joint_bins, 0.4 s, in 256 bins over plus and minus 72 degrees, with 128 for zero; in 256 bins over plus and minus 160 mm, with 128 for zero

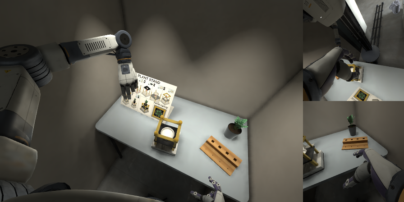R joints -52 0 -1 113 -51 -10 114, 265 -211 916, 55 44 -71, 62 -78 0, 96, tips 15 -12 123, 24 105 124, 6 106 125, -10 40 66, -21 39 60. L joints 93 37 -99 74 127 -103 -117, 520 211 1230, 0 0 -100, 91 41 0, 36, tips 15 -22 124, 24 -72 125, 6 -72 125, -10 -40 66, -21 -39 60. Torso joints 940. Base. Camera 127 15 1650, 65 13 -75, 19 -98 0

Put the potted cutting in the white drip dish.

142 133 115 142 127 79 139 255 128 128 128 128 128 128 128 128 128 128 128 128 128 128 128 128 128 128 128 128 128 128 95 128 128 128 128 128 128 128 128 128 128 128 128 128 128 128 128 128 128 128
